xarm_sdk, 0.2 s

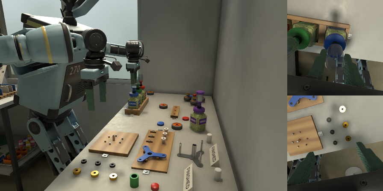R 388 -392 264, -1 1 -100, 0 -100 -1, 80. L 344 206 202, 0 0 -100, -5 -100 0, 33. Base. Camera 706 -1026 494, -23 93 -28, 97 24 0
right.set_servo_cartesian([388.4, -391.9, 264.2, -179.5, 0.3, 0.0])
right.set_gripper_position(618)
left.set_servo_cartesian([343.6, 205.8, 202.2, 179.9, -0.2, -3.0])
left.set_gripper_position(252)
base.move(0.0, 0.0, 0.0)

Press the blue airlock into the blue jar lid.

right.set_servo_cartesian([388.2, -391.9, 263.6, -179.5, 0.4, 0.0])
left.set_servo_cartesian([343.5, 205.8, 200.2, 179.9, -0.1, -3.0])
left.set_gripper_position(353)
base.move(0.2, 0.0, 0.0)
